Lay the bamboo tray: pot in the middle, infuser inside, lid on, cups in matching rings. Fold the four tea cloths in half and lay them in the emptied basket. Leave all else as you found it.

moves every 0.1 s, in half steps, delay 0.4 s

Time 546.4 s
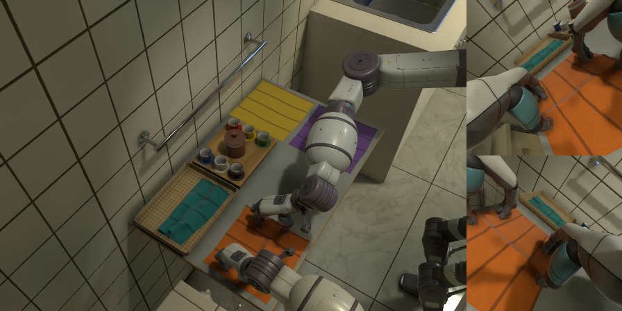C551 R521817429499600500408499539059t522520653i530598655m506599654e594740523 L493816391499600501571501430048t522477653i530410654m506407654e604766307

R502494500t499495500i500501500m500503500 L500494502t499499500m500499500
R502488500500500500500 L500486502t499507501i500492501m500494501
R500484500t500502500i500498500m500499500 L502482500500502500500t499505501i500496501m500498501
R500486500t501509500i500495500m500496500 L502486500t500506501i500494501m500495501
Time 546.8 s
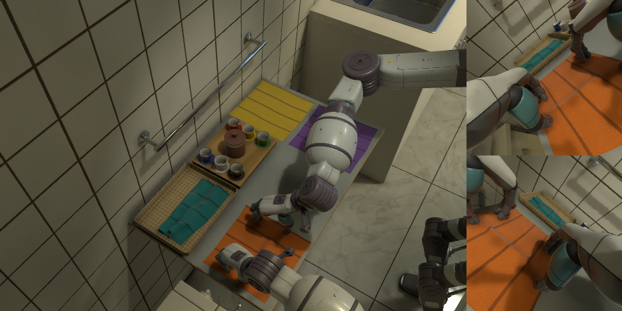C551 R521817429499600500408499539071t522511653i530603655m506602655e594740523 L493816391499600501571502430039t522472653i530414654m506412654e604765307

R500490500500500498500t501502500i500498500m500498500 L500492500t500507500i500493500m500493500
Rt500503500i500499500m500497500 L500496502t500509500i500491500m500491500
Rm500499500
Rt500505500i500497500m500498500 L500500500
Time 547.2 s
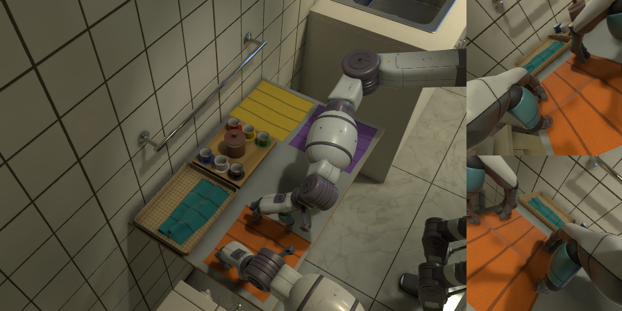C551 R522815429499600500408499539078t521506653i530604655m506605655e594739523 L494813391499600501571502429046t521475653i530409654m506408655e604765306

Rt500500499i500499500m500499500 Lt500499500i500502500m500501500
Rt500503500i500498500m500497500 Lm500502500
Rt499500500m500499500
Rt500505500i500497500m500499500
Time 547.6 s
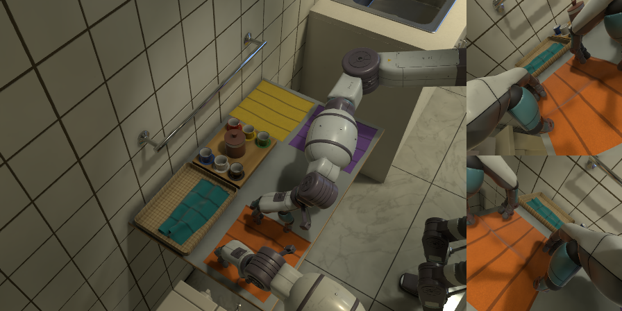C551 R522814429500600500408500539070t521511653i530601655m506602655e593738523 L494812391499600501570502429063t521483653i530400655m506400655e604764306

Rt500501500i500499500m500499500
hold
Rt500504500i500497500m500497500 Li500501500m500501500
Rt500501500i500499500m500499500 Lt500499500
Rt500504500i500498500m500497500 L502500500t500495500i500503500m500502500
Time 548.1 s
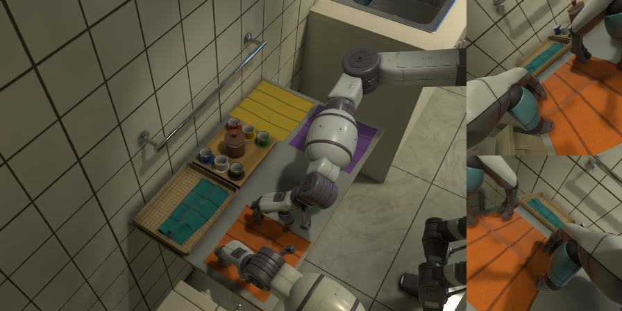C551 R522814429500600500408500539063t521515653i530598655m506600655e593738523 L494812391499600501570502429061t521483653i530402655m506401655e604764306

Rt500503500i500498500 Lt500498500i500502500m500502500
Rt500501500i500499500m500499500 Lt500498500i500502500
Rt500501500i501500500
Ri500499500m500499500 Li500501500m500501500
Rt500504500i500498500m500497500 Lt500501500
Ri500497500m500498500 Lt500497500i500503500m500502500
Rt500501500i500499500 Lt500500501i500501500m500501500
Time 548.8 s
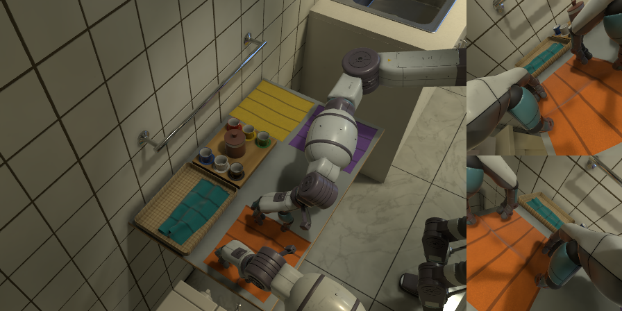C551 R522814429500600500408500539056t521519653i530595655m506596655e593738523 L494812391499600501570502429055t521480653i530405655m506404655e604764306

Rt499500500i500499500m500499500 Lt500499500
Rt500501500 Lt500495499i500503499m500503499
Rt500501500i500498500 Lt500497500i500502500m500503500
Rt500504500i500498500m500497500 L500500502t500499500i500501500m500501500
Ri500497500m500498500 L502500502t500496500i500503500m500501500
Rt500501500i500499500m500499500 Lt500498500i500502500m500502500
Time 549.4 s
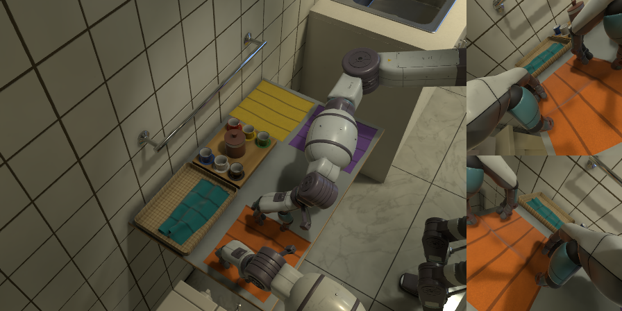C551 R522814429500600500408500539051t521522653i530593655m506594655e593738523 L494812391499600501570502429053t521479654i530406655m506405655e604764306

Ri500499500m500499500 Lt500497500m500502500
Rt500501500 Lt500501500m500501500
Rt500501500i500498500 Lt500499500i500501500
Rt500504500m500497500 Lt500495499i500504499m500502499
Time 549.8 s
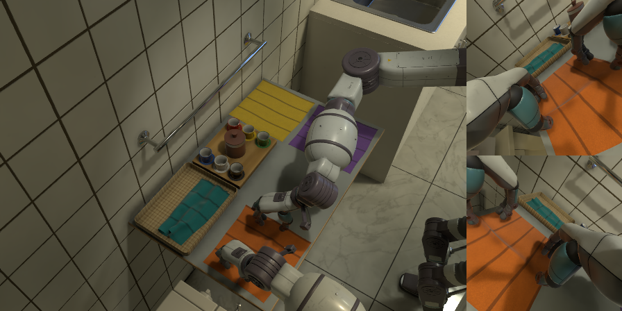C551 R522814429500600500408500539046t521525653i530591655m506591655e593738523 L494812391499600501570502429047t522476653i530408654m506408654e604764306

Ri500497500m500498500 Lt500498500i500502500m500502500
Rt500501500i500499500m500499500 Lm500501500
Rt500501500i500499500m500499500 Lt500496499i500502500m500502500
Lt499500500i500501500m500501500
Ri500499500 Lt500498500
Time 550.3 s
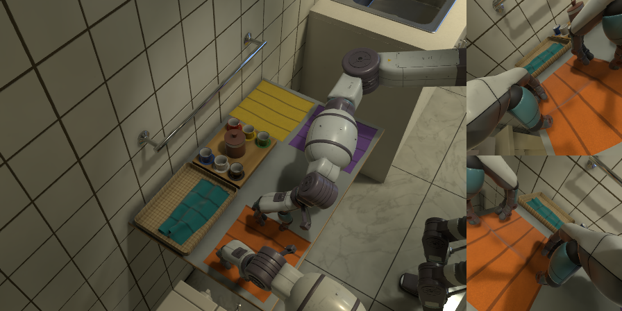C551 R522814429500600500408500539043t521526653i530588655m506590655e593738523 L494812391499600501570502429042t522473653i530411654m506410654e604764306

L500502500t500502501i500499501
R500502500t500504499i500497499m500498499 L500504500t500499500i500502500m500503500
R500506500t500502500i500498500m500497500 L500506500t500498500i500502500m500501500
R500510500t500502500i500498500m500499500 L500508500t500500501i500501500
R500510500t500505500i500496500m500499500 L500510500t500499500i500501500m500502500
R500510500t500501500i501500500 L500510500t500497499i500503499m500501500
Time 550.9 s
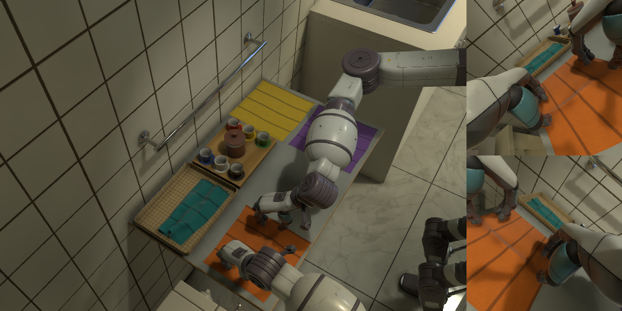C551 R522814429500600500408500539038t522528653i530586655m506587655e593738523 L494812391499600501570502429037t521470653i530413655m506412654e604764306

R500508500i500501500 L500510500t500499500i500501500m500502501
R500506500 L500508500m500501500
hold
R500502500
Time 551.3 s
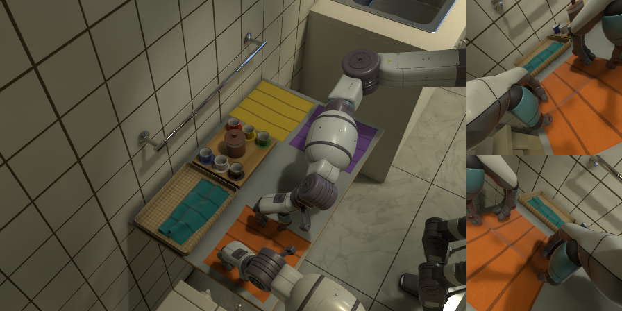C551 R522816429500600500408500539031t522532653i530582654m506585654e594739523 L494814391499600501570502429034t522469653i530415655m506414654e605765306

hold
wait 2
R500502500 L500504500
R500504500 L500506500
R500506500 L500506500
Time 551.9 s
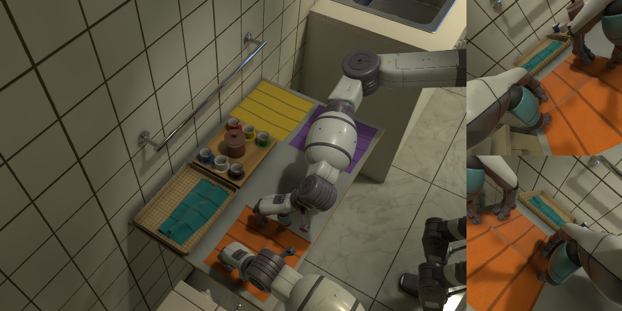C551 R522817429500600500408500539033t522531653i530584654m506585654e594740523 L494815391499600501570502429033t521469654i530415655m506416654e605765306

R500506500 L500508500
hold
R500508500
Lt500501500
hold
R500506500
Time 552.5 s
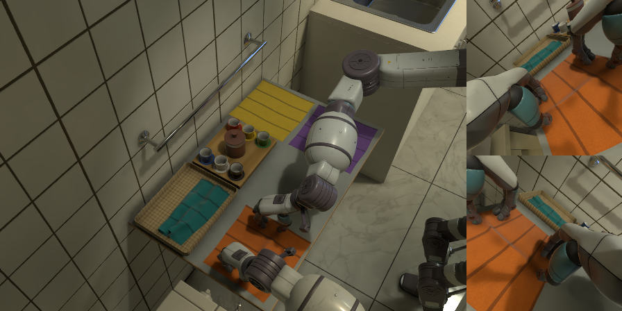C551 R522817429500600500408500539033t522532653i530585654m506585654e594740523 L494815391499600501570502429032t521468653i530415655m506416654e605765307

hold
Ri501500500 Lt500501500
Rt500499501
hold
Rt499499501
hold
Rt499498500
Ri499500500 L500506500500500498500
Rt499497500
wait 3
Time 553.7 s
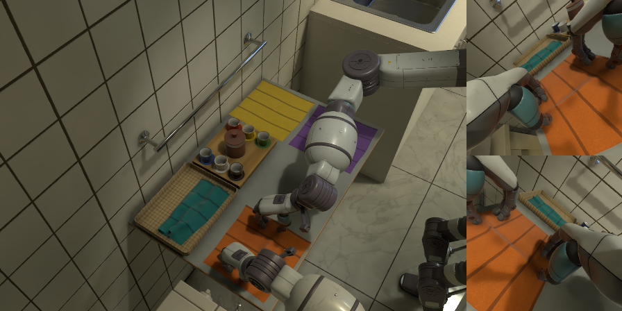C551 R522817429500600500408500539032t521532653i531585654m506585654e594740523 L494815391499600501570501429032t521468653i530415655m506416654e605766307

Rt500497500
Li501500500
Lt501501500
R500506500
Lt501503500i500498500m500498500
Ri500501501m500501501 L502506500t500504500i500497500m500497500
Rt501502500i500499500m500499500 L502506498t500504501
Rt501506499i500497499 L504506497t500506501i500495501m499495501
Ri500497499m500498499 L504506497
Rt501504500 L503506495t500509501i500493501m500494501
Ri500499500 L503508495t500505500i500496500m500497500
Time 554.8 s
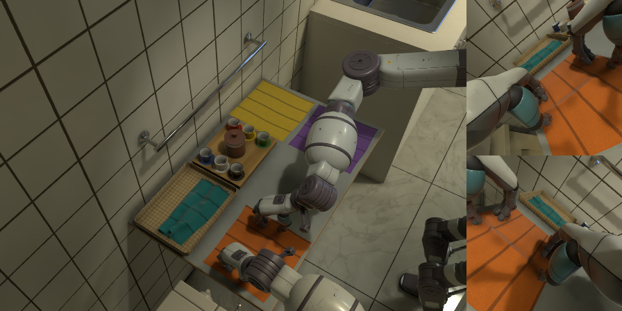C551 R521817429500600500408500539033t521531653i530584654m506585654e594740523 L494816391499600501570501429034t522469653i530415654m506414654e605765307

Rt500501500 Lt500508500i500493500m500495500
Ri500501501 L502508498t500505500i500496500m500497500
Rt500497500i500503501m500501501 L503506495t500508500i500493500m500494500
L503508495m500496501
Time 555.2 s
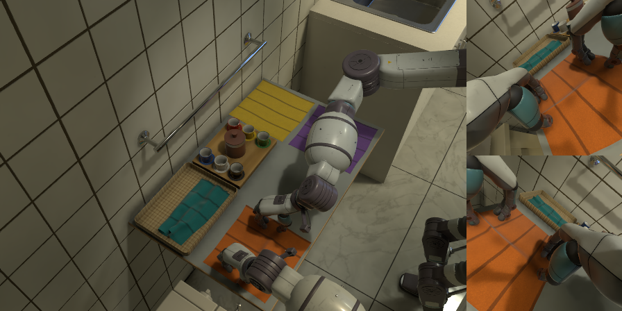C551 R522817429500600500408500539029t521534653i530582654m506584654e594740523 L495815391499600501570501429042t522473653i530411655m505410655e605765306

Rt500497501i500504501 L502508498t500509500i500492500m500494501
Rt500497501i500505501 L502506498
Rt500497501 L503506495t500508499i500493499m500493500
Rt500496501i500505501 Lt499506499i500498499m500493500
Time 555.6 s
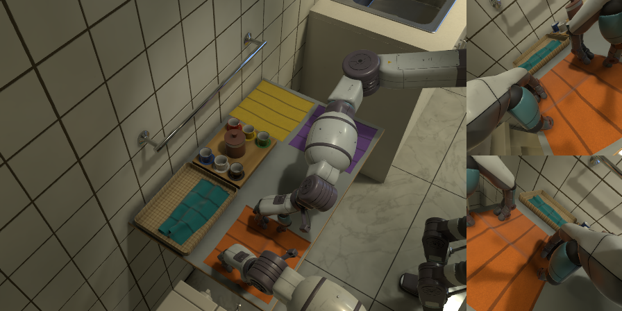C551 R522817429500600500408500539029t521533653i530581654m506584654e594740523 L496816390499600501570501429051t522478653i530406655m506406654e606764305

Rt500496500 L502508498t499507500i500502500
Lt499505501i500500501
Ri501505500 Lt500497501i500502501m500500501
Lt500492500i500504500m500503500
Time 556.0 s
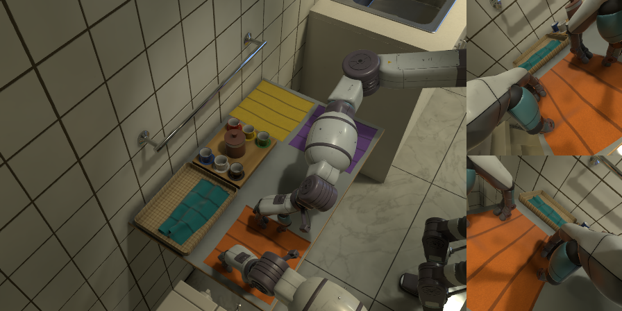C551 R522817429500600500408500539031t521532653i530583654m506585655e594740523 L496816389499600501570501429061t522482653i530399655m506403654e606764304

Lt500488499i500507499m500505500
Rt500497501m499500500
Lt500493500i500504500m500505500
Lt500498500m500506500
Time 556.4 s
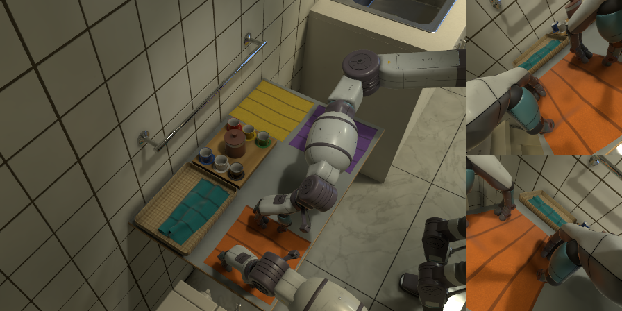C551 R522817429500600500408500539033t521531653i530584654m506585655e594740523 L497816389499600501570501429063t522482653i530399655m506399654e607764304

Lt500501500
Ri499500501 L498502500500500500500m500505500
Ri499499501 L500500500
Rt500498501 L502496498
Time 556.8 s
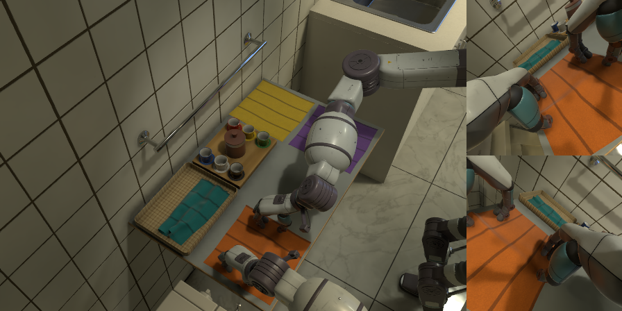C551 R522817429500600500408500539035t521531653i530587654m506585655e594740523 L497816389499600501570501429049t522472652i530405654m506401654e607764304

Ri500499500 L500490498t500501501
Ri500499500 L500482500t500508501i500498500m500496500
Rt501499500i500498500 L498480500t500509500i500496500m500494500
L498488500t500507500m500495500
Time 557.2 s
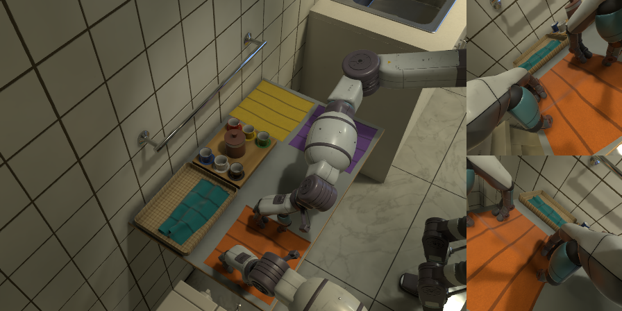C551 R521817429500600500408500539035t521530653i530587655m505585655e594740523 L497816389499600501570501429047t522473652i530406654m506406654e607764304

hold
Ri500498499
R500500500500500500500
Rt501500500i500497499
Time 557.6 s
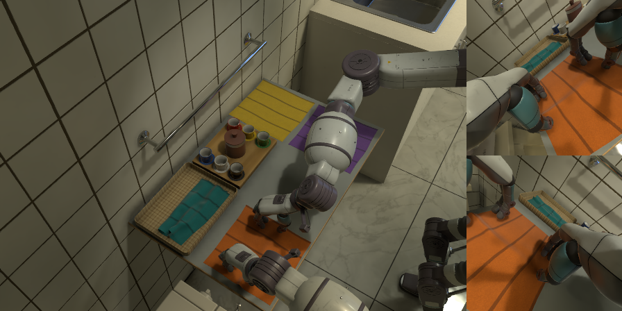C551 R521817429500600500408500539034t521530654i530586655m505585655e594740523 L497812389499600501570501429055t522479653i530404654m506404654e607762303

Ri500499500
Rt500501500i500501500
Ri500501500
L500498500
L500492500
L498488502t500498500i500502500m500502500
L498492502t500495500m500501500
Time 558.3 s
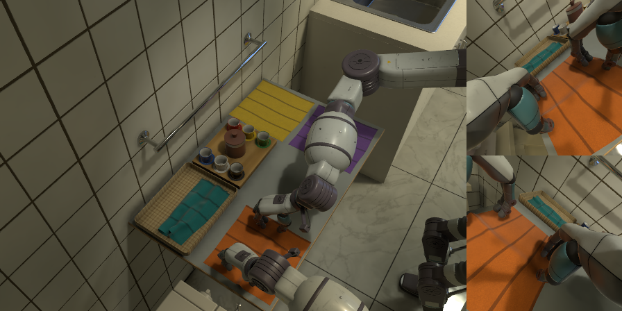C551 R521817429500600500408500539033t522530654i530584655m505585655e594740523 L497812389499600501570501429060t521482653i530402654m506402654e606762303

L499498504t500498500i500501500
L497500505t500497500i500503500m500503500
Lt500496500i500505500m500505500
L496500503
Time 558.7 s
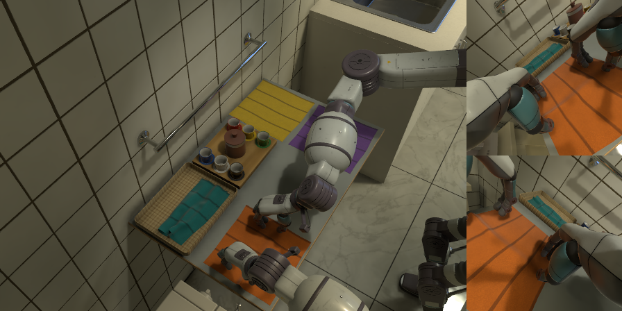C551 R521817429500600500408500539033t522531654i530585654m505585655e594740523 L496810389499600501570501429058t521481653i530403654m506402654e606762303

L496500503t500496500i500505500m500505500
L496500503t500501500i500500501m500499500
L498502502t500497500i500502500m500501500
L499502504t500499500i500502500m500502500
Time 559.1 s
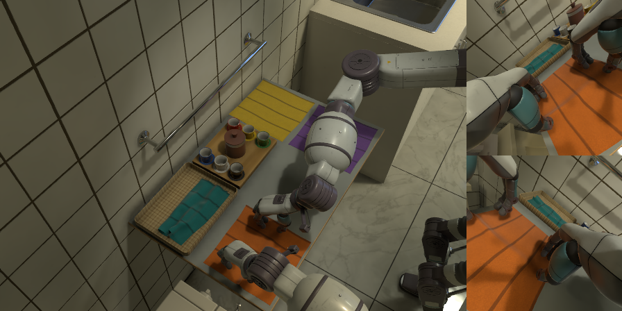C551 R521817429500600500408500539033t522531654i530585654m505585655e594740523 L496810390499600501570501429050t522477653i530407654m506406654e605762304

L497500505500498500500t500496500i500506499m500505500
Lt500496500i500505500
L498500502i500505500m500505500
L497500505t500496500i500504500m500505500
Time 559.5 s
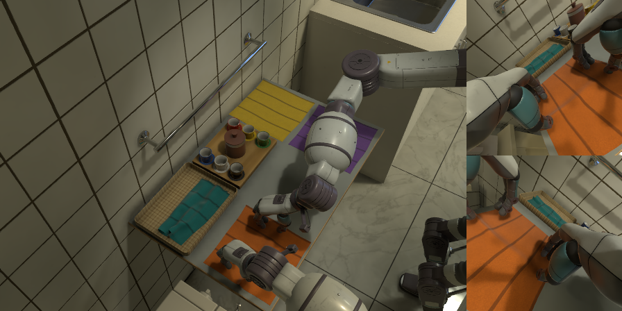C551 R521817429500600500408500539033t522531654i530585654m505585655e594740523 L495810390499600501570501429046t522475653i530409655m506408654e605763305

L497502505t500496500i500504500
L498506502t499496500m500503500
L500510500t500499500m500501500
L502512500
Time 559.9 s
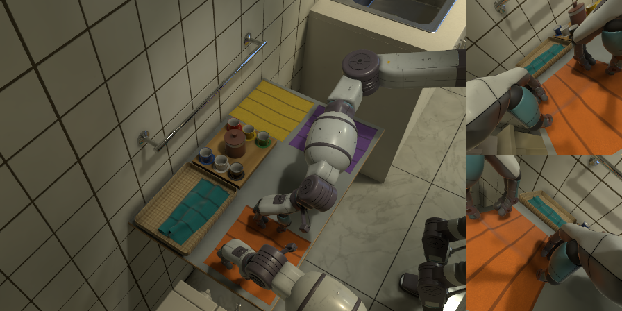C551 R521817429500600500408500539033t522531654i530585654m505585655e594740523 L495810391499600501571501430036t522471653i530415655m506414654e604763305

L502512500t500499500
L500514500t500495499i500503499m500501500
L500512500t500498500i500499500
L500510500i500499500
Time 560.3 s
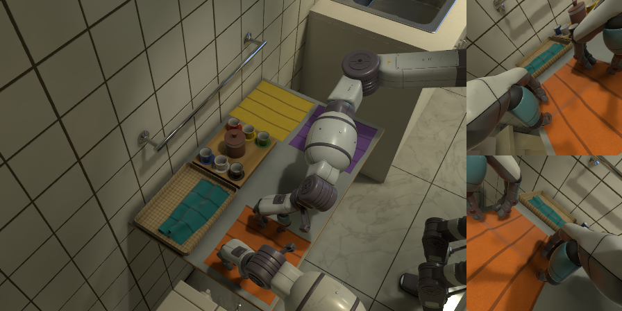C551 R521817429500600500408500539033t522531654i530585654m505585655e594740523 L494811391499600501571501430029t522467653i530419655m506417654e604764306

L500506498
hold
hold
hold
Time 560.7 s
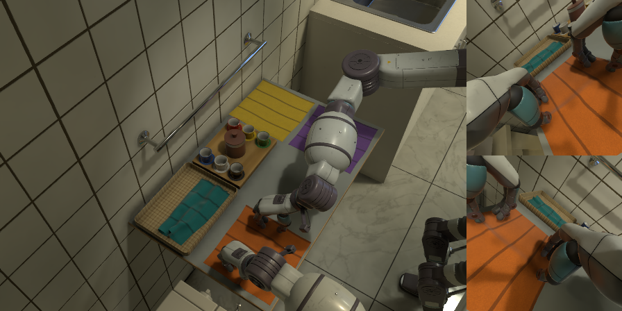C551 R521817429500600500408500539033t522531654i530585654m505585655e594740523 L494814392499600501571501429025t522465653i530419654m506418654e604765306

R500502500t500499500i500501500m500501500 L500502500
R498504500500500498500 L500504500
L500506500
R500506500 L500508500
Rt499500499 L500508500
L500508500
